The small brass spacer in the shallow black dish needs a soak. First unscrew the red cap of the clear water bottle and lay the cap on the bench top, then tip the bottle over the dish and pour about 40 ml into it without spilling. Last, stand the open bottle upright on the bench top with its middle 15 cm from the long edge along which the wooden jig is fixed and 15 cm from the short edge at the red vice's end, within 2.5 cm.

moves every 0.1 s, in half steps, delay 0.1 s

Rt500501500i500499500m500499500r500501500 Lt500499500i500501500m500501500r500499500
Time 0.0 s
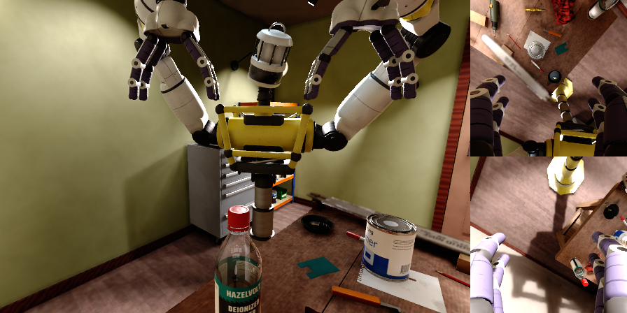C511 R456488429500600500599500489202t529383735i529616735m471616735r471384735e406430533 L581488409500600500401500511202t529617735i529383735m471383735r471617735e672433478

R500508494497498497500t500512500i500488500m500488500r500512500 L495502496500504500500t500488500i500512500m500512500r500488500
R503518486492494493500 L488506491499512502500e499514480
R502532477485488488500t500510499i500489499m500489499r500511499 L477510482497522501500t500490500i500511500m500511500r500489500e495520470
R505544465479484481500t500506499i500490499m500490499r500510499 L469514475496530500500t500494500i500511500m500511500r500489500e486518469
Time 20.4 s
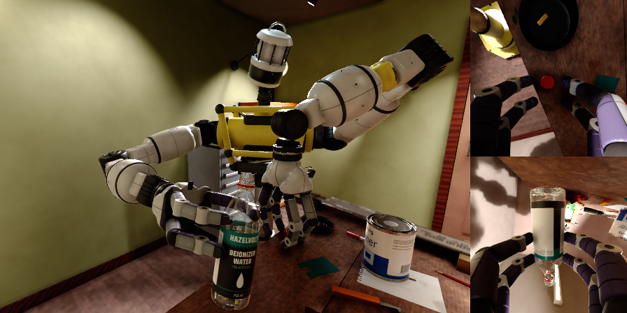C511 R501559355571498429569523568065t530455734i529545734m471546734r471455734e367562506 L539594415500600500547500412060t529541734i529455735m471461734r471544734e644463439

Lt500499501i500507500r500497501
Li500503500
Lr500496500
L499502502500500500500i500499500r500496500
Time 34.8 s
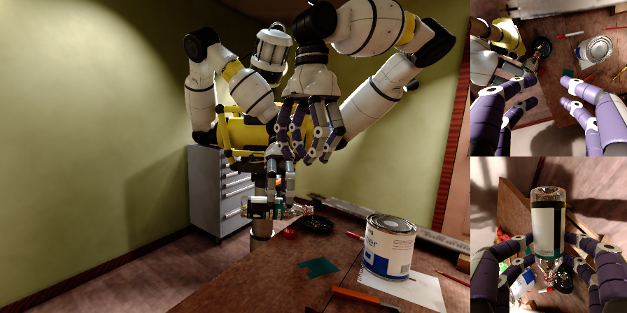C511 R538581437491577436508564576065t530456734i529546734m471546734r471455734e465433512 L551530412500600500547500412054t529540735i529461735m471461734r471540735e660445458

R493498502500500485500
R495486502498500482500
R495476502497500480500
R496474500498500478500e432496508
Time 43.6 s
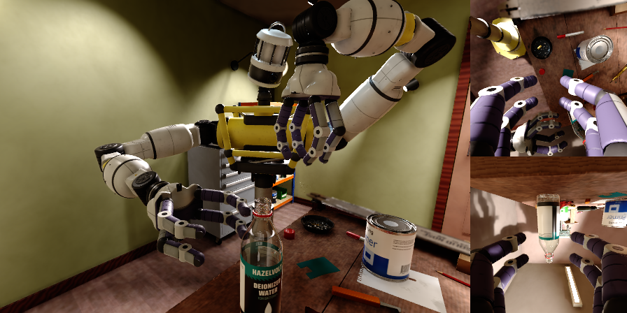C511 R494565365571504429571500571106t530434734i529565734m471565734r471435734e358555514 L551531412500600500547500412054t529540735i529461735m471461734r471540735e660445458

done
